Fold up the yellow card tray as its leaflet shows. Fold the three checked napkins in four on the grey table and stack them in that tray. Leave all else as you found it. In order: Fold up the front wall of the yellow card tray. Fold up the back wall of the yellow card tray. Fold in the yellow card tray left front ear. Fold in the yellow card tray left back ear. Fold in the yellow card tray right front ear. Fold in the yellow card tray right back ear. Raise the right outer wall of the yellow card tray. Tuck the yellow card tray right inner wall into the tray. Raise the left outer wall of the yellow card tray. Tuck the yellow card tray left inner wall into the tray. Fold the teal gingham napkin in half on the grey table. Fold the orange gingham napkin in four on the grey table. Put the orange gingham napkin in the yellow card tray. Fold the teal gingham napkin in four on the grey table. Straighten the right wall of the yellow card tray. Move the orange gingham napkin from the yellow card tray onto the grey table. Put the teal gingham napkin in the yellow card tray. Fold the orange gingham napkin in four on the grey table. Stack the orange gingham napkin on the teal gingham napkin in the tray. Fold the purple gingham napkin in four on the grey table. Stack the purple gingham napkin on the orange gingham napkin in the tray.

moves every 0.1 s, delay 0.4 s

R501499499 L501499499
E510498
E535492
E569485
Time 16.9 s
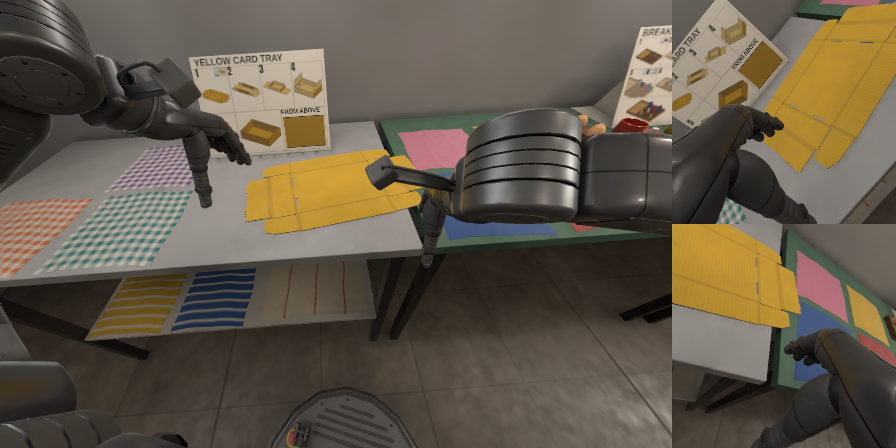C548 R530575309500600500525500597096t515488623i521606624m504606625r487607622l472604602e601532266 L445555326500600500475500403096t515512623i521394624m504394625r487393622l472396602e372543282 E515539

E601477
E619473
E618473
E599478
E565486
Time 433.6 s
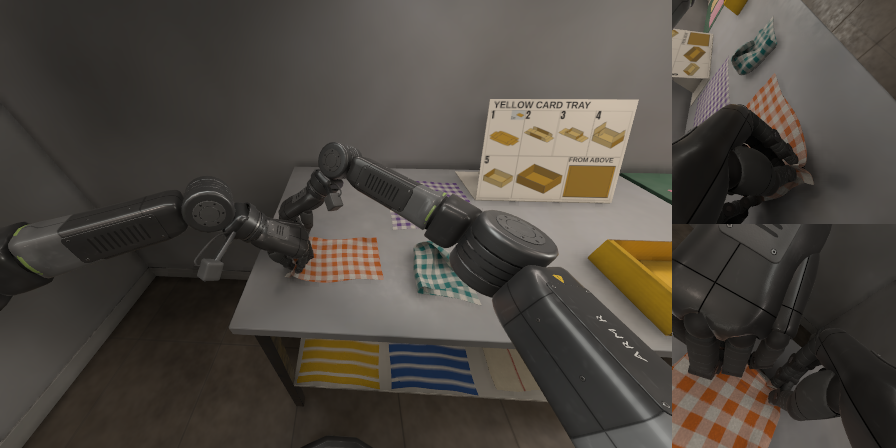C541 R471598347500600500400500497000t516538625i522554627m507552627r488547622l473549609e551559298 L471598324499598520400500497000t513461625i522448626m503447626r487453622l473451609e379554280 E503532

R503474498 L504474498500501500500e503488502
R503474498 L503475498e504487502
R503477498 L503477498e505490503
R503481498500501500500 L502481499
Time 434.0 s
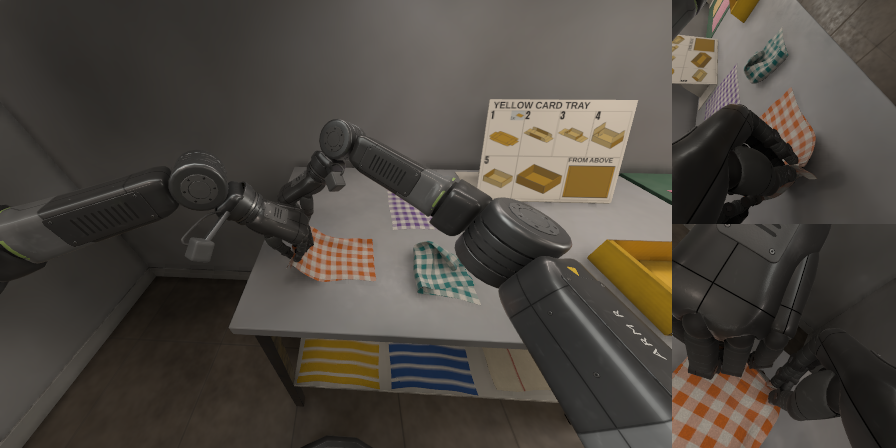C541 R472588346500600500400500498000t516538625i522554627m507552627r488547622l473549609e551554298 L472587324499598520400500497000t513461625i522448626m503447626r487453622l473451609e380550281 E503532

R502486499 L502486499
R502491499 L502492499
hold
hold
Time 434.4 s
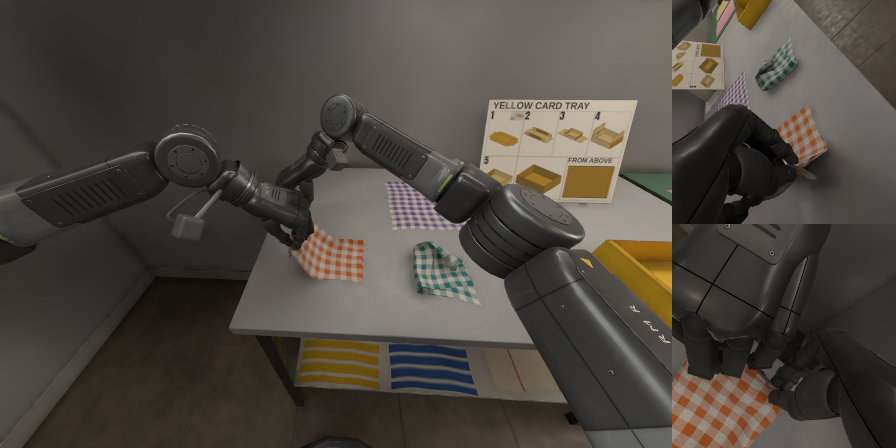C541 R473578346501600500400501498000t516538625i522554627m507552627r488547622l473549609e551549298 L473578324499598520400500498000t513461625i522448626m503447626r487453622l473451609e381545281 E503532

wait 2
R501496498 L501496498
R501491498 L500491498500501500500
R501485497500501500500e498489499 L501485497
R501482497 L501481497500501500500
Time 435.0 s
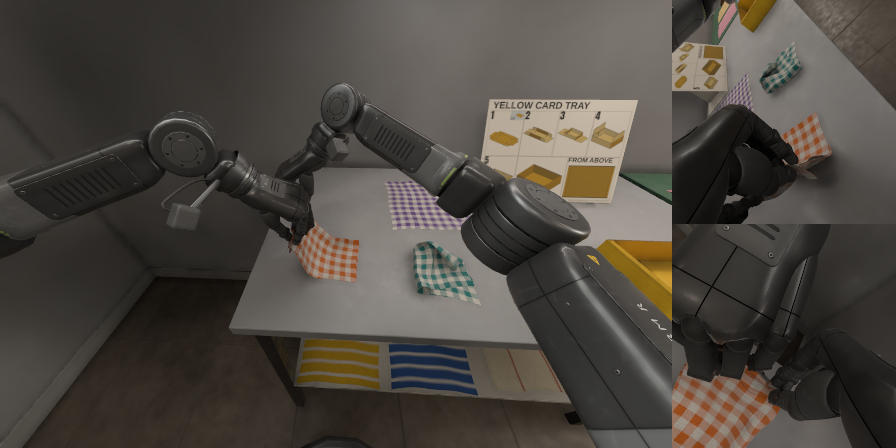C541 R473575346501600500400500499000t516538625i522554627m507552627r488547622l473549609e551547298 L473575324499598520400500498000t513461625i522448626m503447626r487453622l473451609e382543282 E503532

R502479497 L501479497500501500500
R502478496500501500500 L501478497500502500500
R502477496500502500500 L501477496
R502478496500502500500 L501477496
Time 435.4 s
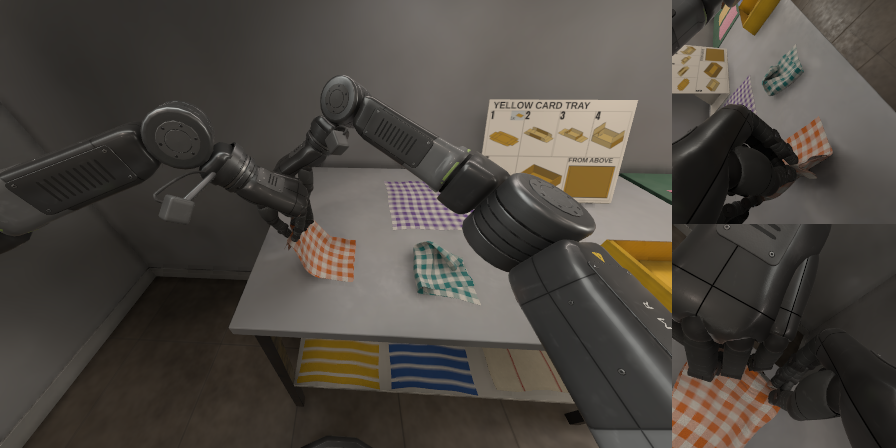C541 R473572346501600499400501499000t516538625i522554627m507552627r488547622l473549609e551545298 L473571323500598520400500499000t513461625i522448626m503447626r487453622l473451609e382542282 E503532

R502477496 L502476496500501500500
R503477496500501500500 L502476496500502500500
R504477496500502500500 L502477496e505488501
R504478496 L502477496501501501500
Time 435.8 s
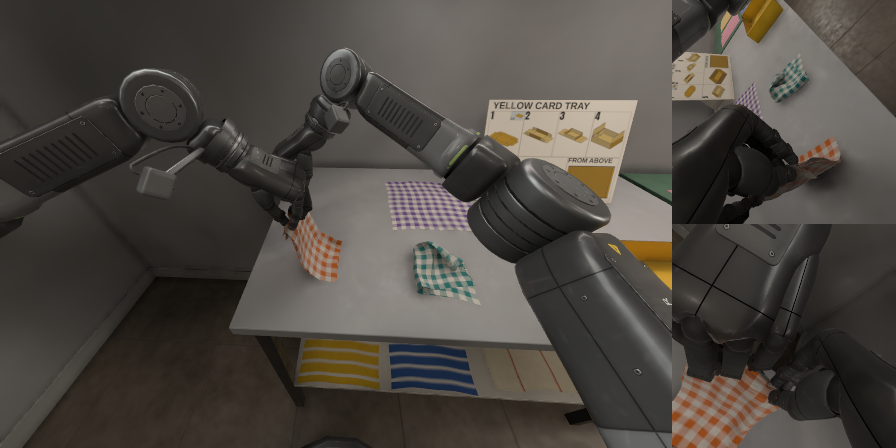C541 R473563345501600499400501501000t516538625i522554627m508552627r488547622l473549609e550540297 L473563322500598520400500501000t513461625i522448626m503447626r487453622l473451609e384539282 E503532

R503479495501502500500 L503478496500502500500
R503481495 L503480496500502500500
R503484497500501500500 L502484496
R502487498 L502487497
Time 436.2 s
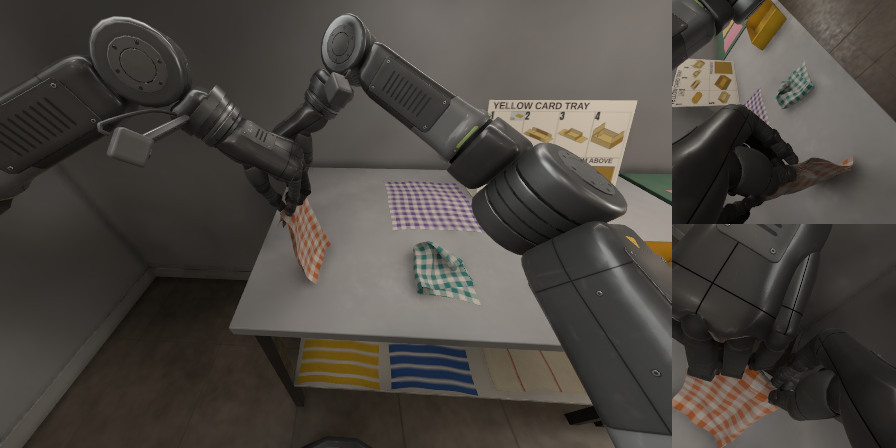C541 R474555344501600499400501504000t516538625i522554627m508553627r488547622l473549609e550536296 L473554321501598520400500503000t513461625i522448626m503447626r487453622l473451609e385536283 E503532

R502493498
hold
L501499499
hold
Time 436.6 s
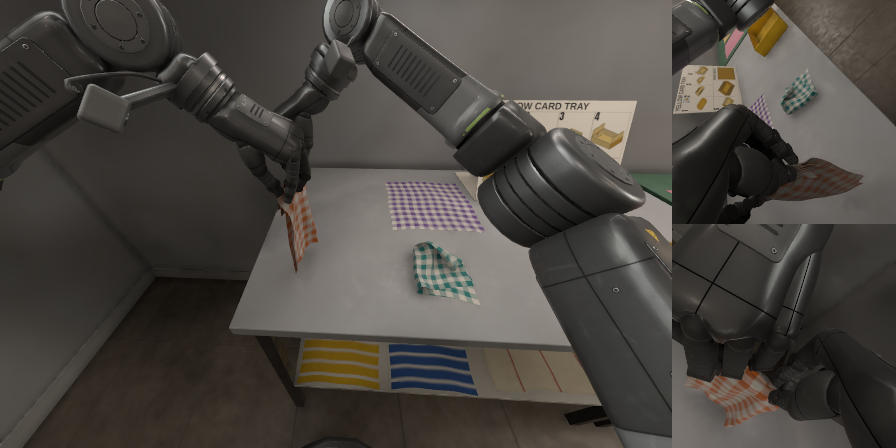C541 R475548343501600500400501505000t516538625i522554627m508553627r488547622l473549609e549532296 L474547320501598520400500505000t513461625i522448626m503447626r487453622l473451609e387532283 E503532

hold
hold
hold
hold
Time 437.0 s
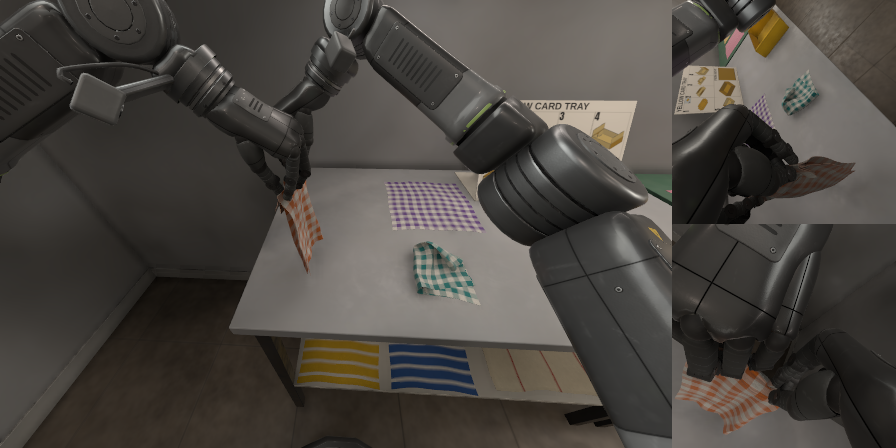C541 R475547342501600499400501505000t516538625i522554627m508553627r488547622l473549609e549531295 L474546320501598520400500505000t513461625i522448626m503447626r487453622l473451609e388531283 E503532

hold
hold
hold
hold
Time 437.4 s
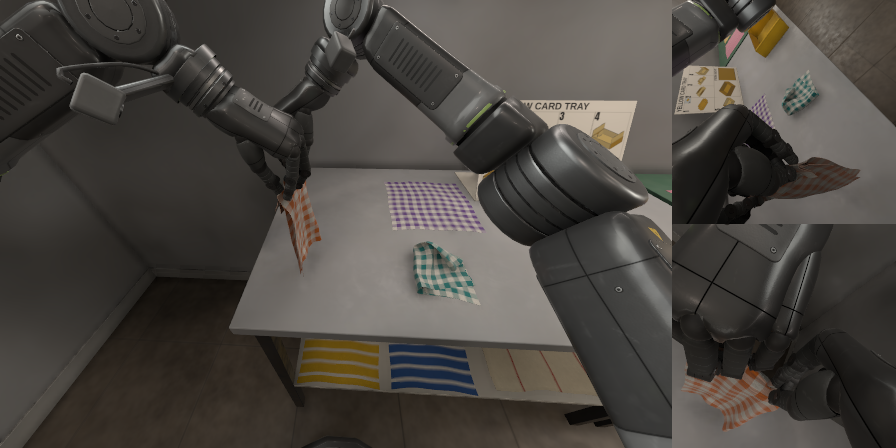C541 R475547342501600500400501505000t516538625i522554627m508553627r488547622l473549609e549531295 L474546320501598520400500505000t513461625i522448626m503447626r487453622l473451609e388531284 E503532

hold
hold
hold
hold
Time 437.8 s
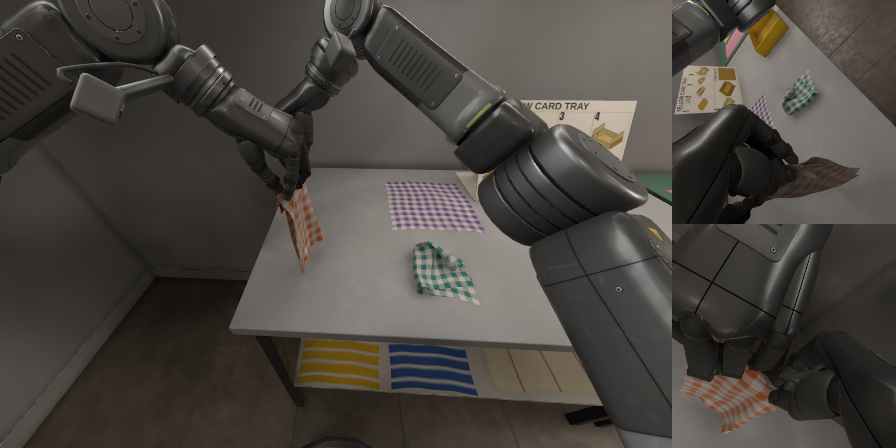C541 R475547343501600500400501505000t516538625i522554627m508553627r488547622l473549609e549531295 L474546320501598520400500505000t513461625i522448626m503447626r487453622l473451609e388531283 E503532

hold
hold
hold
hold
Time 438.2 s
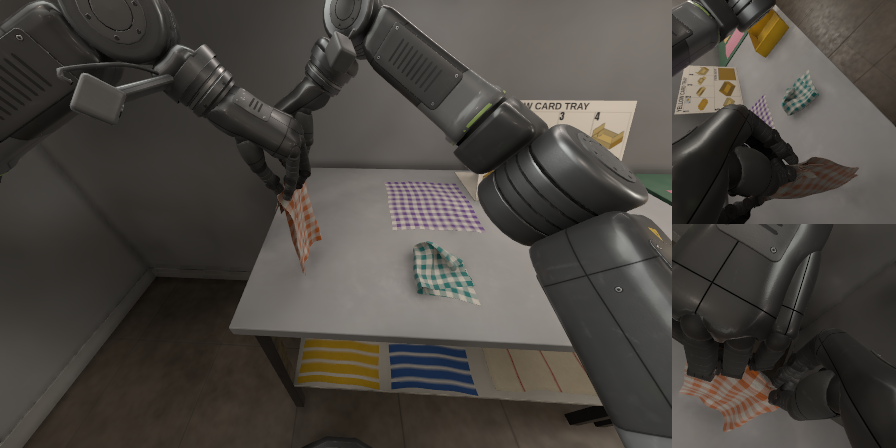C541 R475547343501600500400501505000t516538625i522554627m508553627r488547622l473549609e549531295 L474546320501598520400500505000t513461625i522448626m503447626r487453622l473451609e388531283 E503532

hold
hold
hold
R504502498 L505502498
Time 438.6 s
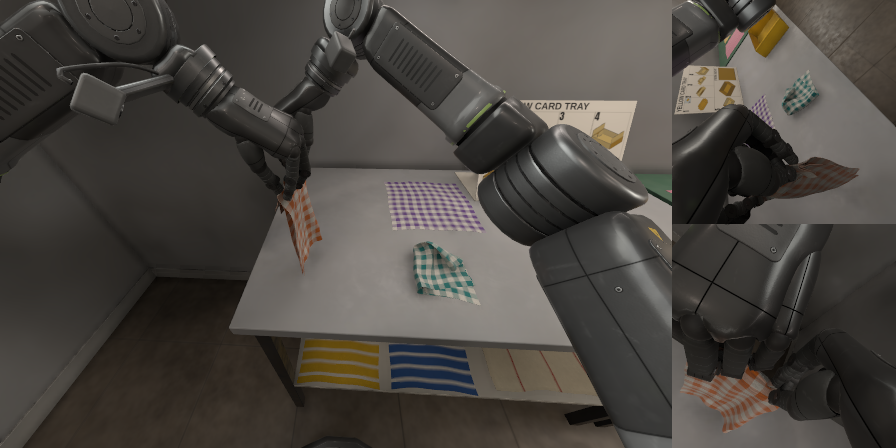C541 R475547343501600500400501505000t516538625i522554627m508553627r488547622l473549609e549531295 L474546320501598520400500505000t513461625i522448626m503447626r487453622l473451609e388531283 E503532

R508506498501498500500e509503501 L509506498500498500500
R514511498501496501500e516508502 L514511498500497500500
R518513498500496501500e518510502 L518513498500496500500
R521514498500497501500 L522514498500497500500
R523512498500498500500 L524514498
